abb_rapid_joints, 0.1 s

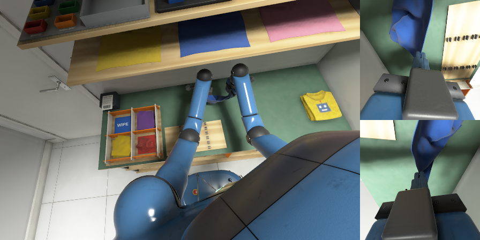R joints -6 32 82 0 -113 -99, 606 -160 150, 0 0 -100, 96 27 0, 2. L joints -21 39 67 0 -106 -86, 615 6 139, 0 0 -100, -96 30 0, 2. Torso joints 685. Base. Camera 112 103 1044, 39 6 -92, -10 -99 -11
T_ROB_R: MoveAbsJ [-6.0,31.7,81.9,0.0,-113.4,-99.4], vmax, fine, tool0;
T_ROB_R: g_MoveTo 2.0;
T_ROB_L: MoveAbsJ [-21.4,39.3,66.5,0.1,-105.6,-85.8], vmax, fine, tool0;
T_ROB_L: g_MoveTo 1.9;
Set_torso [685.2];
Set_base [0.0,0.0,0.0];

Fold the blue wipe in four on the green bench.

T_ROB_R: MoveAbsJ [-6.0,31.5,81.3,0.0,-112.5,-99.3], vmax, fine, tool0;
T_ROB_R: g_MoveTo 4.6;
T_ROB_L: MoveAbsJ [-21.5,39.1,65.9,0.1,-104.9,-85.8], vmax, fine, tool0;
T_ROB_L: g_MoveTo 2.7;
Set_torso [710.1];
Set_base [0.0,0.1,0.0];
